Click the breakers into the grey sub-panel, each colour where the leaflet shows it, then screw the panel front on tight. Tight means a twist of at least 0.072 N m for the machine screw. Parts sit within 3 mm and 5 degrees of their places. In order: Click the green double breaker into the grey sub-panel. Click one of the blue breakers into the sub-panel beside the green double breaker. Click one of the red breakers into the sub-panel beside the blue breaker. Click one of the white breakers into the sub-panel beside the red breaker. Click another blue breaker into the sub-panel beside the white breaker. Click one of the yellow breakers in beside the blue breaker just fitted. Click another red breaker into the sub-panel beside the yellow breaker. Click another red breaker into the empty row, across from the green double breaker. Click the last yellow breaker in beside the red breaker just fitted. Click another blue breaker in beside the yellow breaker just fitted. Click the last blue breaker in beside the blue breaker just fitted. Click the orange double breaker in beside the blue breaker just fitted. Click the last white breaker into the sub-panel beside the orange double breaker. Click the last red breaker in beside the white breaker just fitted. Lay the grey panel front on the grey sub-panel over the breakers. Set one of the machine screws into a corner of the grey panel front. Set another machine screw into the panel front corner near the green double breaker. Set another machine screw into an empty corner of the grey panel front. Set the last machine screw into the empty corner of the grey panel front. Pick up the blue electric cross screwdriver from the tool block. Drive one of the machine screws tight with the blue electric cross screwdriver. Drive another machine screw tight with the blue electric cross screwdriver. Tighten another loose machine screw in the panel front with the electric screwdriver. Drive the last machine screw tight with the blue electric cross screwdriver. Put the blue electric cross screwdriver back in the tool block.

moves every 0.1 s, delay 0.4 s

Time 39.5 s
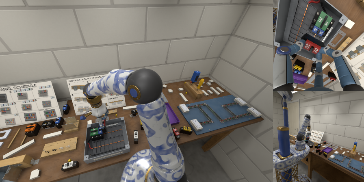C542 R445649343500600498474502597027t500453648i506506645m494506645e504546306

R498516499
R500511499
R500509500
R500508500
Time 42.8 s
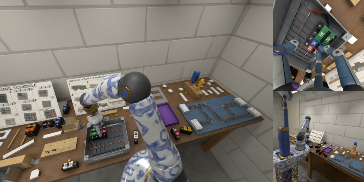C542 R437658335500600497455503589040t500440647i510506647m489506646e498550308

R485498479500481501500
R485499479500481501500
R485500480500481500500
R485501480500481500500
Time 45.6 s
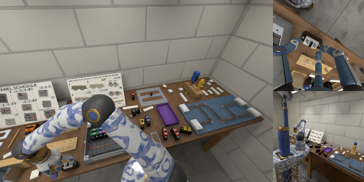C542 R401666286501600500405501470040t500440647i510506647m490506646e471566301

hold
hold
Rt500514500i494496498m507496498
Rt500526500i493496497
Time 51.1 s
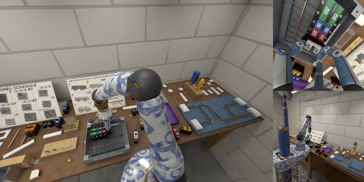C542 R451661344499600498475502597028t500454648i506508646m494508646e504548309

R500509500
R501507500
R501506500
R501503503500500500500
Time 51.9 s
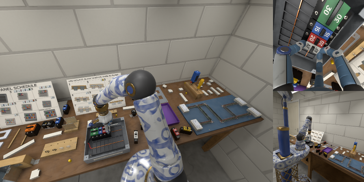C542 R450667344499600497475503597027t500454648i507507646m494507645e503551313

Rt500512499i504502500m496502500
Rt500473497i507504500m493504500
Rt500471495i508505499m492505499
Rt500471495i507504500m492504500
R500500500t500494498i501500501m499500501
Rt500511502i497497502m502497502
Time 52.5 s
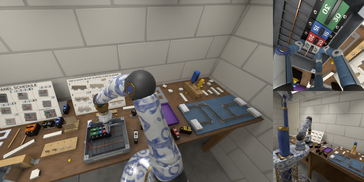C542 R450666345499600497475503597033t500448648i509506645m492507645e503551314

Rt500516503
Rt500513502i496497501m503497501
Ri495496500m503497501
Ri494495499m502499500
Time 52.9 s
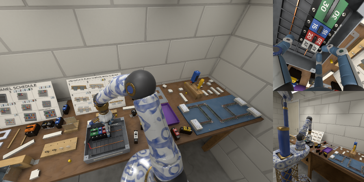C542 R450666346499600497475502597057t500424644i514509646m487509645e503551313

Ri494495498
Ri499499499m500499499
R501499500i502502500
R506493502i506504501m499499499
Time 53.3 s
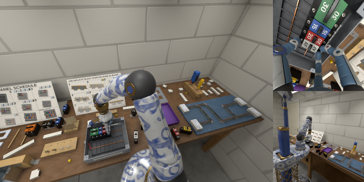C542 R450666346499600497475502597040t500439647i510506647m490506647e503551313

R514486505i504503501m499500500
R529484510500501500500
R542488514m500501501
R549492516500501500500i499500500
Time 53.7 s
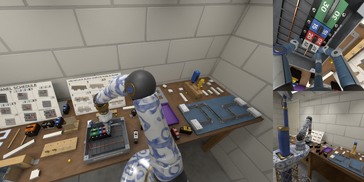C542 R451666346499600497475502597037t500440647i508504646m491505646e504550313

R550495516501501499500
R550496515501501499500
R550496514500501499500
R550497515500501499500
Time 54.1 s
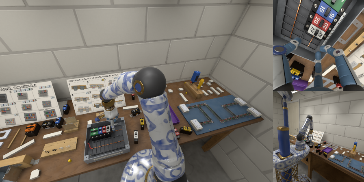C542 R464660350498600498476502597040t500440647i511506647m490506646e514545310

R550497516501501499500
R549497516501502499500
R548497515
R547499515
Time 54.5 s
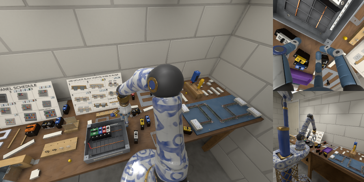C542 R486659357499600498477501597040t500440647i510506647m490506647e523542307

R544503514
R532509511
R520513507501501499500
R509509503
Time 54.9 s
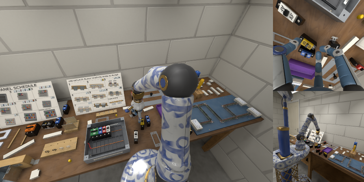C542 R507657364499600499479500598040t500440647i510506647m490506647e530542306

hold
hold
hold
R500508500
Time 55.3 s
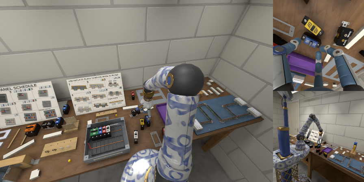C542 R519661368500600500479500598040t500440647i510506647m490506647e533544309

R501515499499499500500
R501516500
R500514500
R500511499
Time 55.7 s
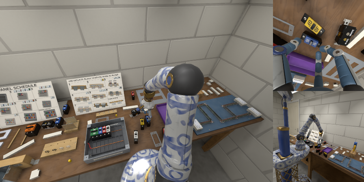C542 R519662368500600500480500598040t500440647i510506647m490506647e533544310

R500508499
R500504500
R500502500
Ri501500500
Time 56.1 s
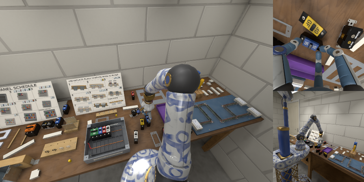C542 R519669368500600499479501598040t500440647i510506647m490506647e534547314

Rm499501500
Rt500514500i493496497m507496497
Rt500526501i488493495m512494495
Rt500525500i488493495m513493494
Rt500526498i488492494m511494495
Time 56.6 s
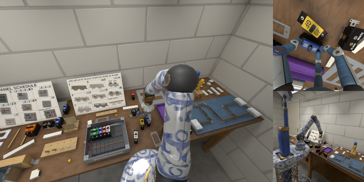C542 R519670368500600499479501598039t500440647i510506646m490505646e533547315

Rt500530495i487490492m512491493
Rt500531493i486487490m514487490
Ri486484488m514485488
Ri488482488m513482488
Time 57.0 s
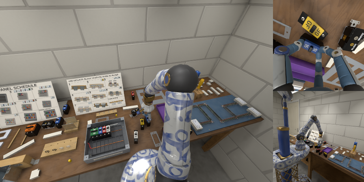C542 R519670367500600499479502598028t500451648i506506646m494506646e533547315

Ri489480488m511480488
hold
hold
hold
R499491500
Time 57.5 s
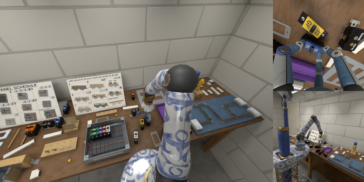C542 R519670367500600498479502598027t500452648i506506646m494506646e533547315

R497479499
R491464498
R483454496
R473455492
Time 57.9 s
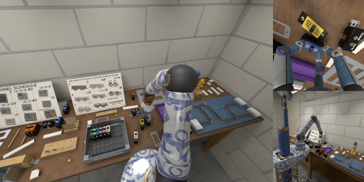C542 R519669367500600498479502598027t500452648i506505646m494505646e533547314

R464462487500499500500
R456472485
R451481484499499501500e490496490
R448489483499499501500e490499496
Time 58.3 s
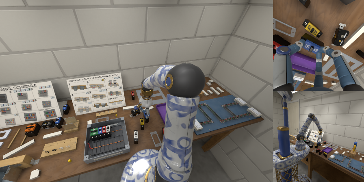C542 R512652366500600500479500598027t500452648i506505646m494505646e530540303

R448494481499499500500e488501500
R446497481500499500500
R446498482500499501500
R447499483
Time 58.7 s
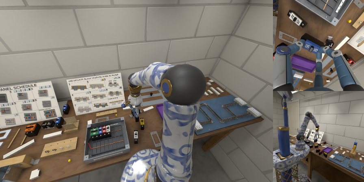C542 R492643359500600499477500597027t500452648i506505646m494505646e525538297

R451501484499499501500
R463507488
R478512492
R491509496
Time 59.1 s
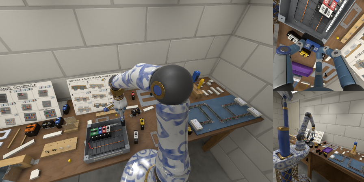C542 R469642351500600500476500597026t500452648i506505646m494505646e518539300

hold
R500500500
hold
R500501500500499500500
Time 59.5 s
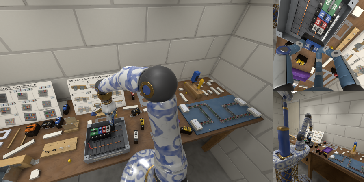C542 R458645347500600499476501597026t500452648i506505646m494505646e513542303

R500510499501499500500
R499520498502500501500
R498528499502500501500
R497531499502499501500
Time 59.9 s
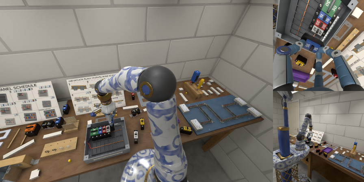C542 R458646347499600499475501597026t500452648i506505646m494505646e513542303

R497527499
R496519498
R498513498
R500510498
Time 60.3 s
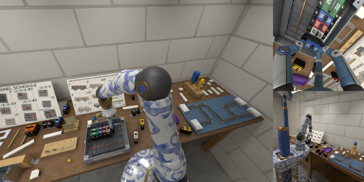C542 R457657346499600501474498597026t500452648i506505646m494505646e510545307

R500509500
R500508501
R501506501
R501505501
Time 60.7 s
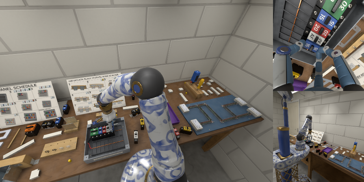C542 R456664346498600502474498597026t500452648i506505646m494505646e508547310

R500503503
R500500504
R500500504501500500500
R500500504
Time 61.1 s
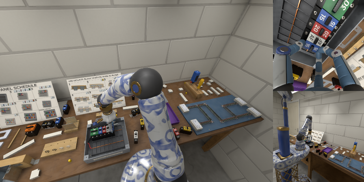C542 R456665346498600502474498597026t500452648i506505646m494505646e507548311

hold
hold
Rt500507499i504503500m496503500
Rt500473497i507504500m493504500
Rt500471495i508505500m492505500
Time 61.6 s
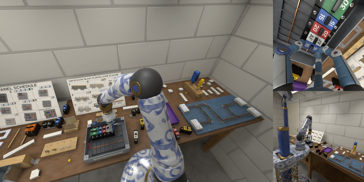C542 R456665347498600501474498597026t500451648i506503646m494503646e507548311

Rt500471494i503502501m497502501
Rt500497499i499500501m500500501
Rt500512502m502499501
Rt500517503
Rt500512502
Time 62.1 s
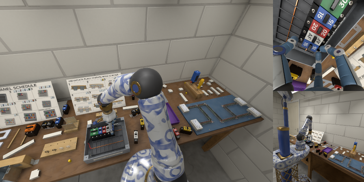C542 R456665347498600502474498597054t500423644i512507646m488507646e507548311

Rt500506501
Rt500503500
hold
hold
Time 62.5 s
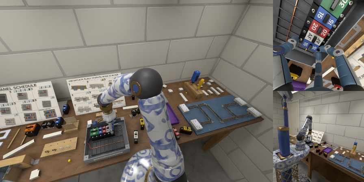C542 R456665347498600502474497597042t500437646i510506647m490506647e507548311

R508492502
R518485504500501500500
R533488508499503500500
R545495512499505499500
R551499514499506499500
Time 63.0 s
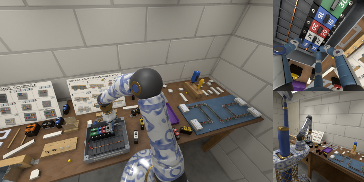C542 R457664347498600502474497597040t500440646i510506647m490506647e508547310

R552500515499507499500
R553501515499507499500e523497500
R554501515499507499500
R553501514499506499500
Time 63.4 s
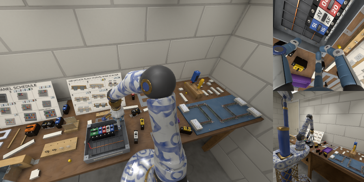C542 R474660352499600502480498598040t500440646i510506647m490506647e517543307

R549500513499506499500
R539500511
R528500508500503499500
R514500504
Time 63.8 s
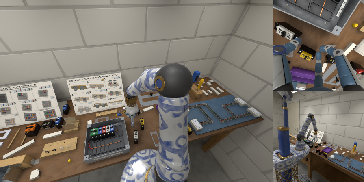C542 R497661358499600500490500600040t500440646i510506647m490506647e526542307

R504499501
hold
hold
R500508499500499500500
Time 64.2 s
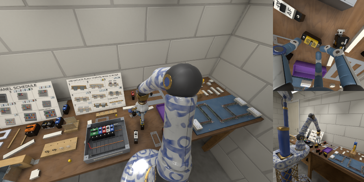C542 R509661362500600500495500600040t500440646i510506647m490506647e531542307

R500516498
R499519499
R499516500
R500513499
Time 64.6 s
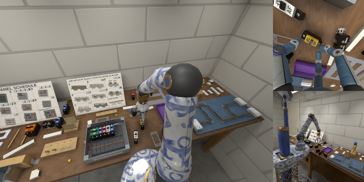C542 R510662362500600500494500600040t500440646i510506647m490506647e531542307

R500509499
hold
R500502500
hold
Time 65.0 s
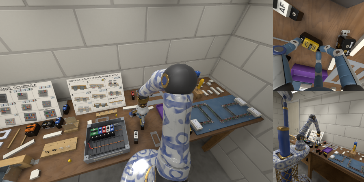C542 R509669361500600500494500600040t500440646i510506647m490506647e530545312

Ri501500501
Rt500513500i493496498m508496498
Rt500525501i488493496m512494496
Rt500524500i487493495m513494495
Rt500525499i490494495m508496496
Rt500528496i493494495m505496496
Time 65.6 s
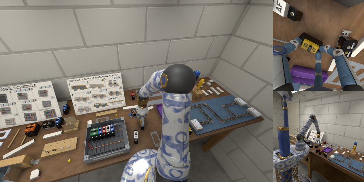C542 R509670362500600500494500600037t500442647i509505646m491505646e530545312

Rt500530494i492492493m505494495
Ri493488492m507490493
Ri493484491m509485491
Ri493479489m511480488
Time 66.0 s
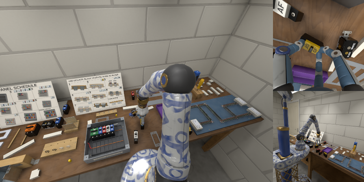C542 R509670361500600499494501600028t500453648i505507647m493507647e530545313

Ri490478488m510478488
hold
hold
hold
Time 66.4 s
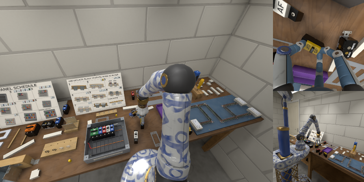C542 R509670361500600499494501600028t500454648i506508646m494508646e530546313

R500492499
R498480498
R494465497501499500500
R489456496500498500500
R481455494500497500500
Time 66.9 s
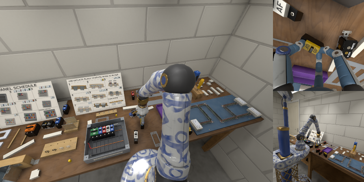C542 R509670361500600499494501600027t500452648i506506645m494505645e530545312

R472460492500496500500
R462469488499494500500
R454479487499493500500
R450488485499493500500
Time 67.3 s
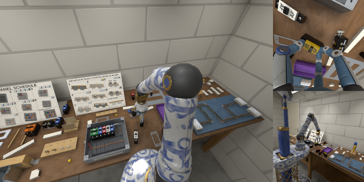C542 R506654360500600500492500600027t500451648i506505645m493505645e529539300

R449494485499494501500
R449499485499494501500
R454503486499495501500e488507514
R466508490500496501500
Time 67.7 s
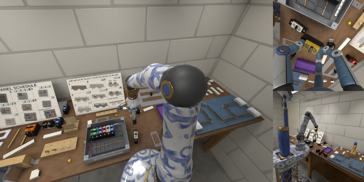C542 R489643355501600500483500599027t500451648i505505645m493505645e524537296

R480511494
R491508497
R497503499
R500500500
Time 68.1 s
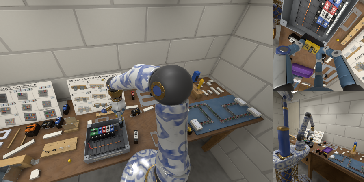C542 R469643348500600498476502597027t500451648i505505645m493505645e519540301

hold
R500501501
R498510501
R496520502499499500500
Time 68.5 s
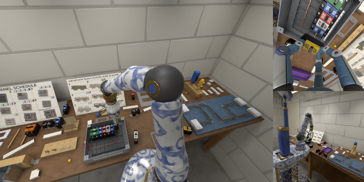C542 R465646347500600499474501597027t500451648i505505645m493505645e517541302

R496529501
R497532499499499500500
R497528498
R497522499
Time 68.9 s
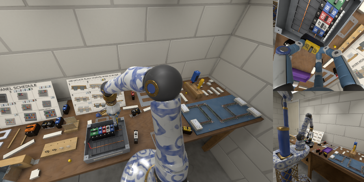C542 R464650348500600498474502597027t500451648i505505645m493505645e516542305

R498515500
R499510500500500500500
R499509500
R500508500
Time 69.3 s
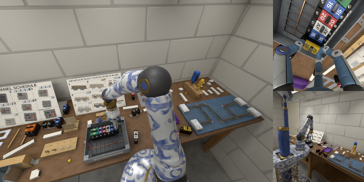C542 R462663348500600497473503596027t500451648i505505645m493505645e512547312

R500504500
R501503501i497495498m505496498
R501500503i496493497m507494497
R500498505i494491495m509491495
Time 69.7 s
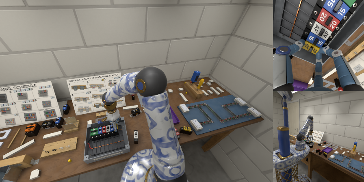C542 R462666348500600497473503596027t500451648i505505645m494505645e511549314

Ri492487493m511487493
R500498505i490484491m512485491
Ri489482489m513484489
hold
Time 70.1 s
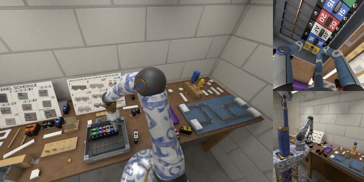C542 R462666348500600497473503596027t500451648i506505646m494505646e511549315

R500498504t500506499i504503500m496503500
Rt500472496i507506500m493506500
Rt500471495i507507500m493506500
Rt500471493i505504500
R500500500t500497499i500499501m500499501
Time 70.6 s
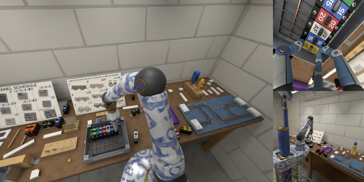C542 R462666348500600497474503596027t500449648i506503646m495503646e511549314

Rt500513502i498497501
Rt500518504i497497501
Rt500514502m501498500
hold
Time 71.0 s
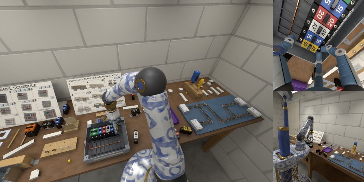C542 R462666349500600497473503596058t500420643i513509646m488509646e511549314

hold
hold
R507492499t500501500
R517485498500501500500
